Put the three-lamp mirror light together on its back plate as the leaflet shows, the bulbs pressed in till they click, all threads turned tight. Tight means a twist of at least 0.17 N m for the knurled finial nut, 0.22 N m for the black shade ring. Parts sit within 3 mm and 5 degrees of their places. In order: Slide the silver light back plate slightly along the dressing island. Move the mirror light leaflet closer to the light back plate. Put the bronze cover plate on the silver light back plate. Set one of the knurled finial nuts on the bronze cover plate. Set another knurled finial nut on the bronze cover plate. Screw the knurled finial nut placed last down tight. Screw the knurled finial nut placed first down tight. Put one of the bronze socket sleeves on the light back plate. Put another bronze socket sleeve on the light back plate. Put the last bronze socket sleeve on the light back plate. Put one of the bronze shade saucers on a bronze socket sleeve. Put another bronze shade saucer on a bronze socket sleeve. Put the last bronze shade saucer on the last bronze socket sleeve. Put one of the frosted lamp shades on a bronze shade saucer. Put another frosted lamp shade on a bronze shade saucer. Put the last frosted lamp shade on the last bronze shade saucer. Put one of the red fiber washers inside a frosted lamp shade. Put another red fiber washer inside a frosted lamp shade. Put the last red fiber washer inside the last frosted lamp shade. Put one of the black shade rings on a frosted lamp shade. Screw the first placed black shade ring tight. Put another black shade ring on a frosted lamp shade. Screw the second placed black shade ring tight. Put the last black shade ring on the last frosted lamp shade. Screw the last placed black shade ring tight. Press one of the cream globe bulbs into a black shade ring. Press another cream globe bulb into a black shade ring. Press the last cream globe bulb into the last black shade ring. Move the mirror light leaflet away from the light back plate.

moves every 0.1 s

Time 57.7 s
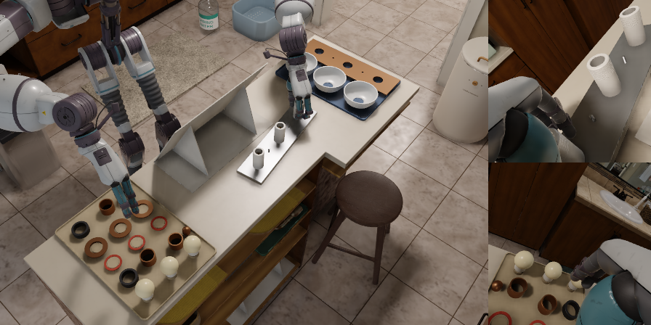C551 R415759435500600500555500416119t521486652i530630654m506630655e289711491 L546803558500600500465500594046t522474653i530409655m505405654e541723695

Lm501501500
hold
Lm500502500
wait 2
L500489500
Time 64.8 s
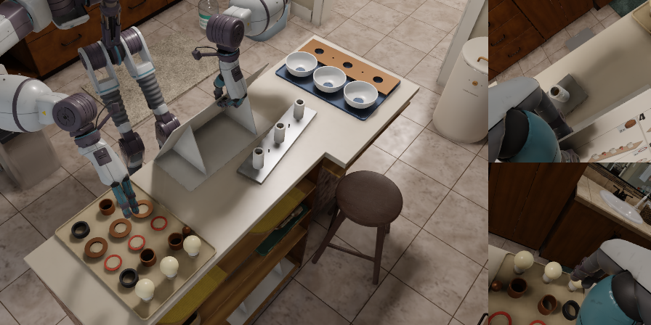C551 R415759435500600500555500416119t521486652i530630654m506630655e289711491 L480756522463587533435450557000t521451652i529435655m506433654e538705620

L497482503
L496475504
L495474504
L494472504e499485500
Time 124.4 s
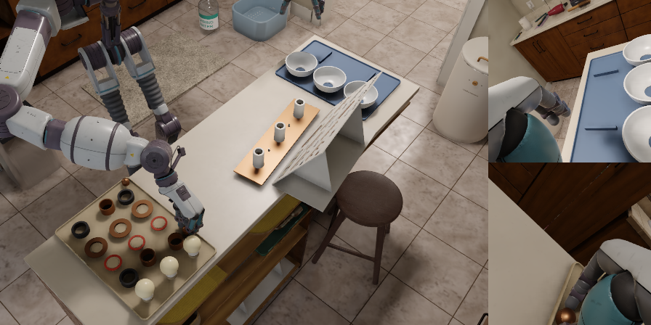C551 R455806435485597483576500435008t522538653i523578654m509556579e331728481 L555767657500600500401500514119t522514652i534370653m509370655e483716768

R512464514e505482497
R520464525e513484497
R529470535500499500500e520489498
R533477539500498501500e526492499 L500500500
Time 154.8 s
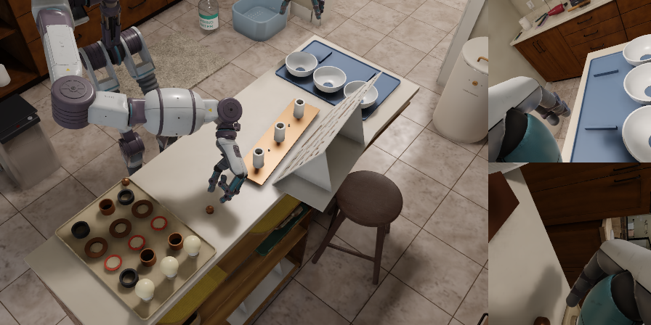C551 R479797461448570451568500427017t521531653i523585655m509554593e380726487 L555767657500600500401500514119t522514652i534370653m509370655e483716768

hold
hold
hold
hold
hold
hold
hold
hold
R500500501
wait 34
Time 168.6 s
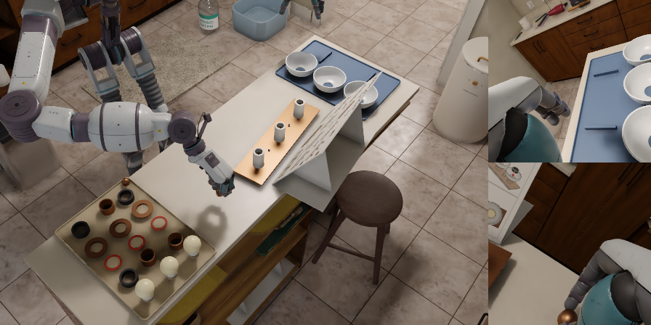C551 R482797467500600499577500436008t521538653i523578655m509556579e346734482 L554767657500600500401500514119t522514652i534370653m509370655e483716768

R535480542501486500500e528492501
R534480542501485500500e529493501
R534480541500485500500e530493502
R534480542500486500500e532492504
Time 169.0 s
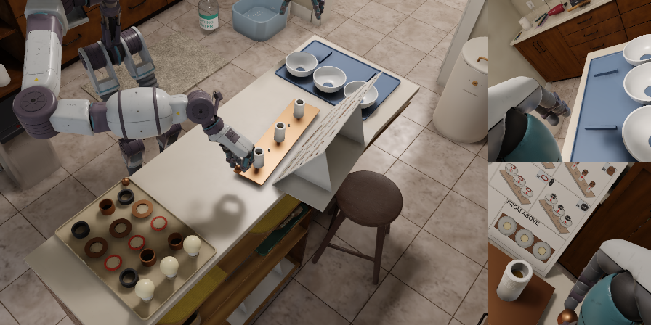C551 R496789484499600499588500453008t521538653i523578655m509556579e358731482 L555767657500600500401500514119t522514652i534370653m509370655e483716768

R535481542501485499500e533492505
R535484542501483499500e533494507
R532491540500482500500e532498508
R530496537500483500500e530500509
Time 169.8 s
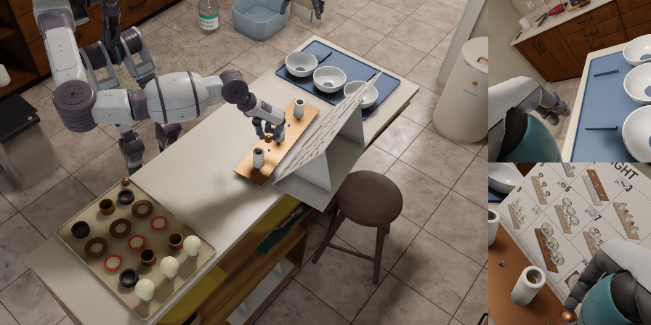C551 R519788512500600500599500486008t521538654i523578655m509556579e382732489 L555767657500600500401500514119t522514652i534370653m509370655e483716768

R501517502
hold
hold
hold
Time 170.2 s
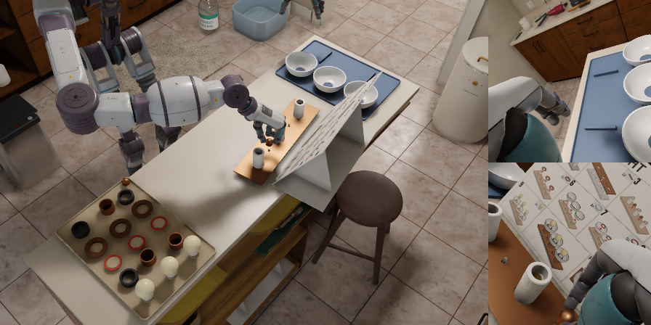C551 R520793513500600500599500485008t521538654i523578655m509556579e382734489 L554767657500600500401500514119t522514652i534370653m509370655e483716768

hold
hold
hold
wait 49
R500509501
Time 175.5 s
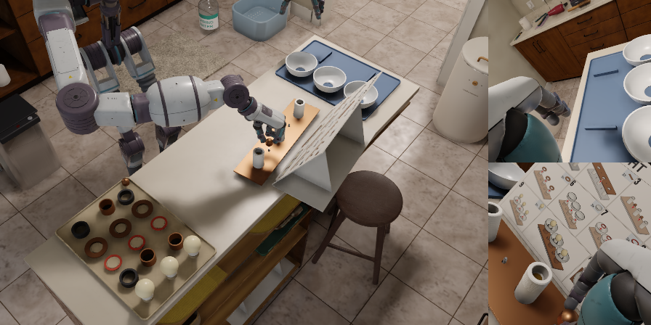C551 R520793513500600500599500485008t521538654i523578655m509556579e382735489 L555767657500600500401500514119t522514652i534370653m509370655e483716768

R500517502
R500519502
R501513500
R501511500
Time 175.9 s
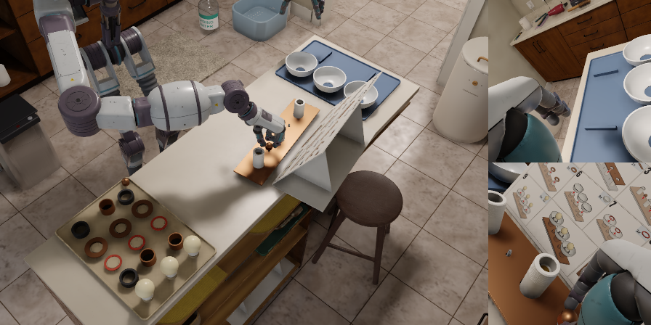C551 R521799513500600500599500485008t521538654i523578655m509556579e382738490 L555767657500600500401500514119t522514652i534370653m509370655e483716768

R500511500
R500507500
hold
hold
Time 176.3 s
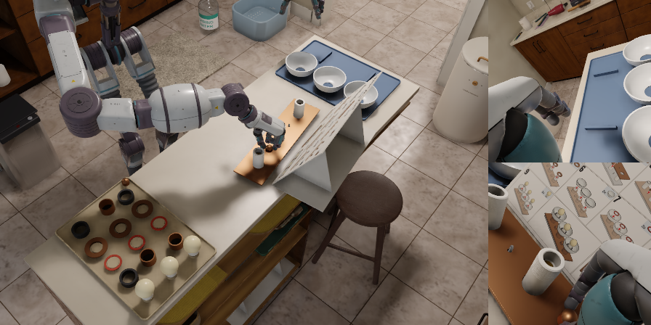C551 R521802514500600500599500485008t522538654i523578655m509556579e382740491 L555767657500600500401500514119t522514652i534370653m509370655e483716768

hold
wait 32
R500502500500519501500e504522508
R500502500500538501500e511533514
R500502500499551500500
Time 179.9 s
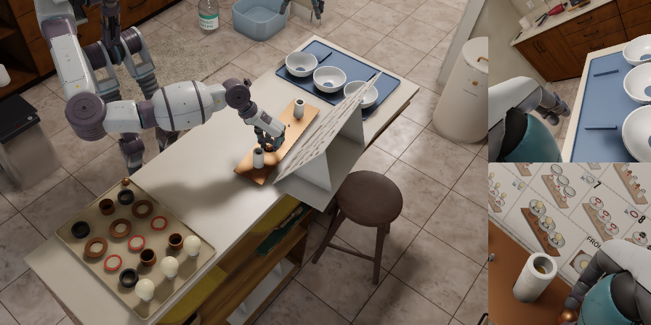C551 R521802514500600501592501461008t521538653i523578655m509556579e384747493 L554767657500600500401500514119t522514652i534370653m509370655e483716768

R500501500498555501500t502508498i502490497
R500501500498543501500t501504499i501495499e531509519
R500501500498522501500t499500500i499500500
Rt500499500i499500500
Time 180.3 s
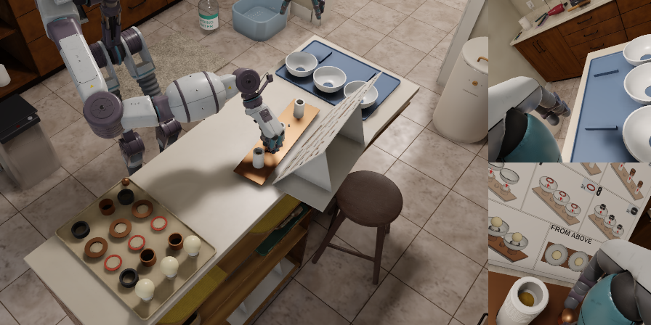C551 R521802513500600500556500417010t521537654i523579656m509556579e394752500 L555767657500600500401500514119t522514652i534370653m509370655e483716768

Ri500501500
Rt500499500i500501500
Rt500498500i500501500
Rt500495500i499505500m500500501
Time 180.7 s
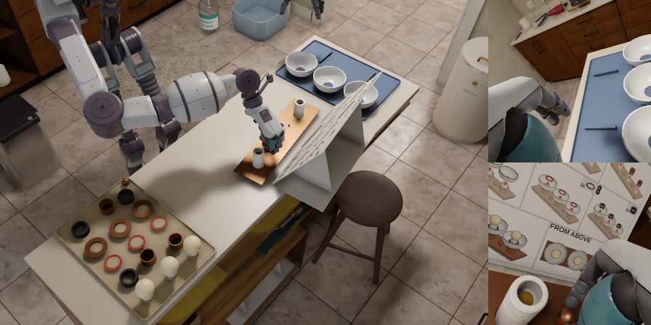C551 R521802513500600500556500417012t521535654i523580656m509556579e395752500 L555767657500600500401500514119t522514652i534370653m509370655e483716768

Ri499504499m500498505
Rt500499499i500502499m500496507
Rt500501500i500499500m500500506
Ri500499500m500500504
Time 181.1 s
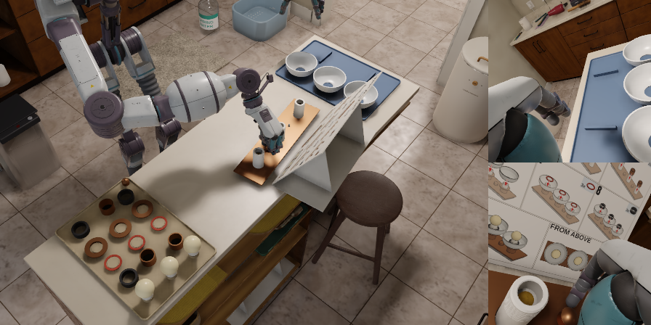C551 R521802513500600499556500417015t521533653i523583655m509554586e395752500 L555767657500600500401500514119t522514652i534370653m509370655e483716768

Rm500500503
Rm500500503
Rm500500503
Rm500500503
Rm500500503
hold
Rm499501502
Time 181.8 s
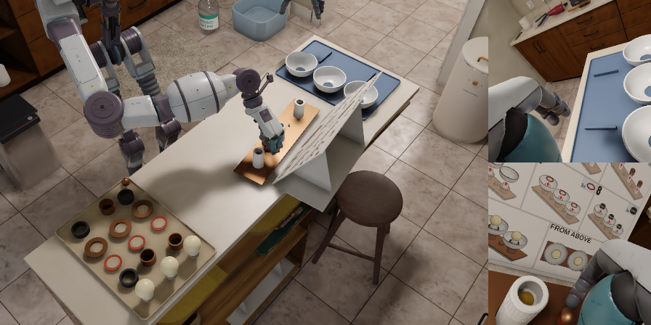C551 R521802513500600499556500417014t521534654i523583655m508554592e395752500 L555767657500600500401500514119t522514652i534370653m509370655e483716768

hold
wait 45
R500488500
R497476501t500499500i500501500
R485470504t500498500
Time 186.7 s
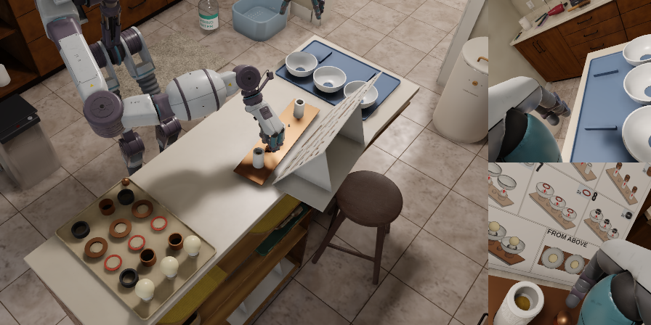C551 R520798513500600499556499417015t521533654i523583655m508554593e395750499 L555767657500600500401500514119t522514652i534370653m509370655e483716768

R469477506i500501500e478491486
R455486505e466496482
R447494501e457500481
R443500495e451503482
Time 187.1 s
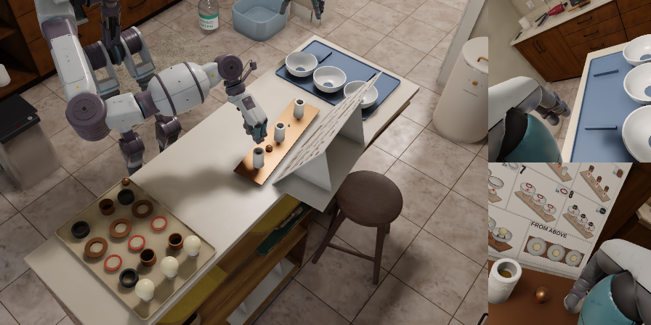C551 R504791516501600499556499417017t521532654i523584655m508554593e382748493 L555767657500600500401500514119t522514652i534370653m509370655e483716768

R444499489e447501484
R445501486501499501500e445499485
R445501484e444498487
R445501482e443496489
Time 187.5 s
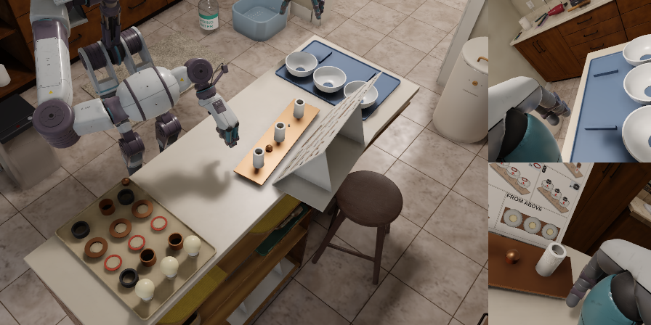C551 R482791511501600499557499418017t521532654i523584655m508554593e359748487 L555767657500600500401500514119t522514652i534370653m509370655e483716768

R446499481e442494492
R447500480e441493495
R447500479e439492498
R447500479501499501500e438490501
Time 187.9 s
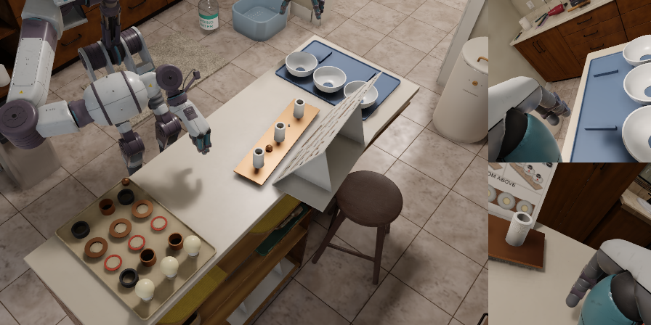C551 R460791503501600499557499418017t521532654i523584655m508554593e335746485 L555767657500600499401500514119t522514652i534370653m509370655e483716768

R447500479e438488504
R447500480e438487507
R447499480e438485510
R448499480e438483513
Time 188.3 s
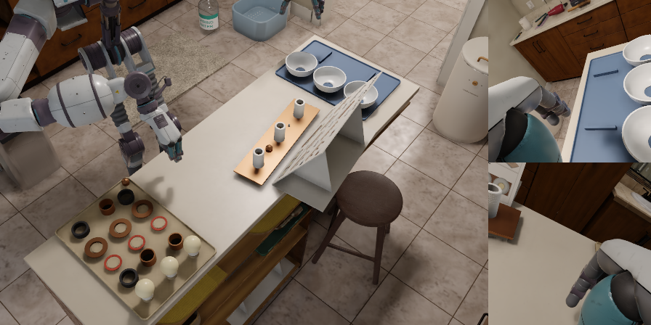C551 R440791496500600500558500418017t521532654i523584655m508554593e309740488 L555767657500600499401500514119t522514652i534370653m509370655e483716768

R448499479e439481517
R448499479e440479520
R448500480
R450500481
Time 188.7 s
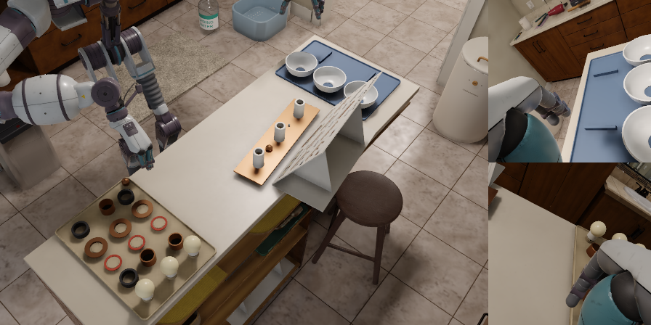C551 R416790486500600500558500418017t521532654i523584655m508554593e284732496 L555767657500600500401500514119t522514652i534370653m509370655e483716768

R455499482500499500500
R466500486
R477500491
R489500496
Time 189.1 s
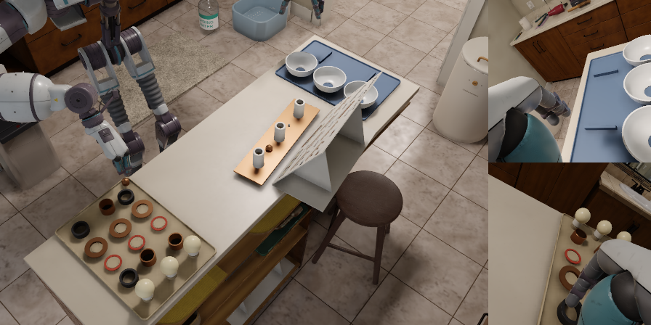C551 R401790481500600500559500419017t521532654i523584655m508554593e269726505 L554767657500600499401500514119t522514652i534370653m509370655e483716768

hold
hold
hold
hold
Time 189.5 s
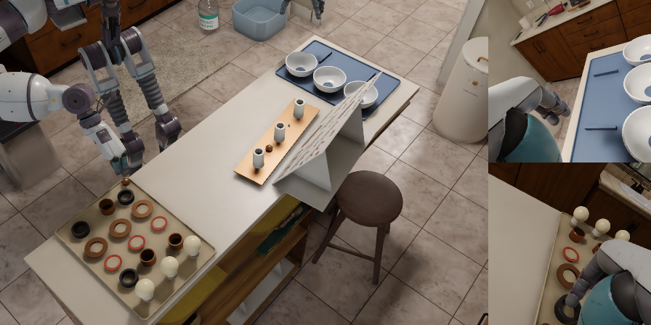C551 R400790480500600500559500419017t521532654i523584655m508554593e268725505 L555767657500600500401500514119t522514652i534370653m509370655e483716768

hold
hold
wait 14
R501511502
R502522504
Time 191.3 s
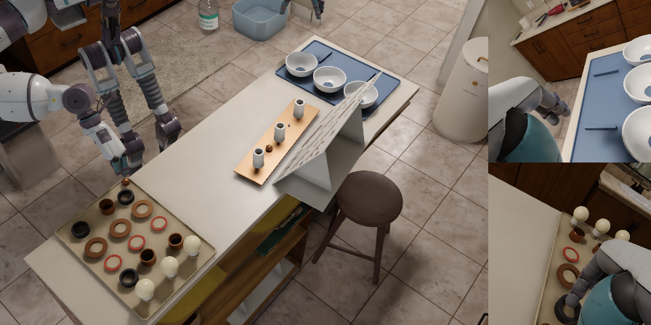C551 R400791481500600500558500419017t521532654i523584655m508554593e268726505 L555767657500600500401500514119t522514652i534370653m509370655e483716768

R502527504
R502524502
R500523501
R500520501e502503499
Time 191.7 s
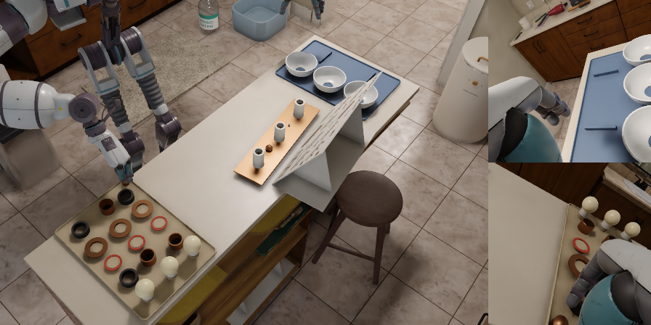C551 R401802482500600500559500419017t521532654i523584655m508554593e270730505 L555767657500600500401500514119t522514652i534370653m509370655e483716768

R500512501
hold
hold
hold
hold
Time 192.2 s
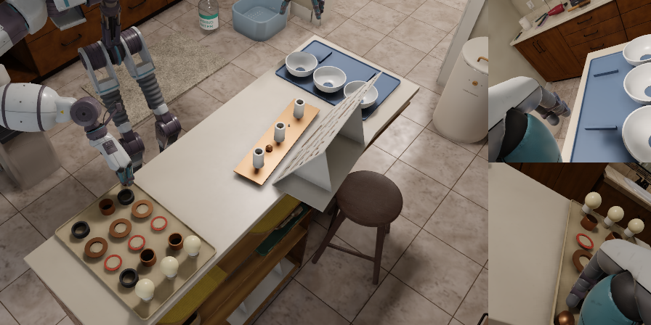C551 R401805482500600500559500419017t521532654i523584655m508554593e270730505 L555767657500600500401500514119t522514652i534370653m509370655e483716768

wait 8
Rt501503500i500499500
Rt500506500i500495500
Rt500507500i500495500
Ri500494500
Rt501504499i501496499m500500499
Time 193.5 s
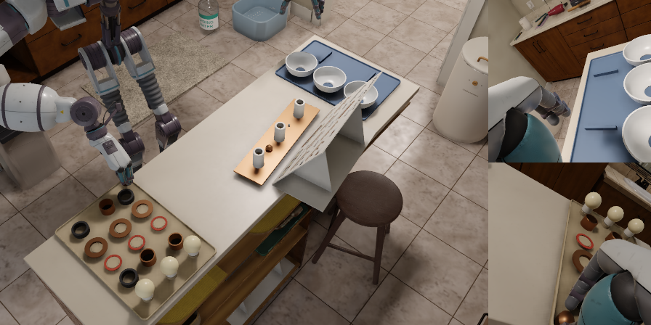C551 R401805482500600500559500419008t521538654i523579655m508554593e270730505 L555767657500600500401500514119t522514652i534370653m509370655e483716768

Rt500501500i500499500m501500500
Ri500499500
Rt500499500i500500501
hold
Rm499500500
hold
Ri500500499
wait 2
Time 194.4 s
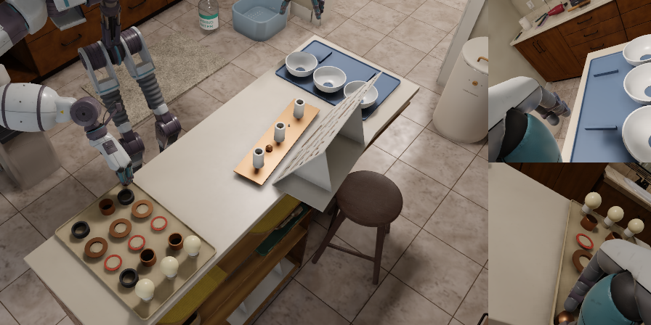C551 R401805482500600500559500419006t521539653i524576654m508554593e270730505 L555767657500600500401500514119t522514652i534370653m509370655e483716768

hold
R501500497
R502500494t500498500i499503500
Rt500494500i499506500
R500500497t500493500i499507500
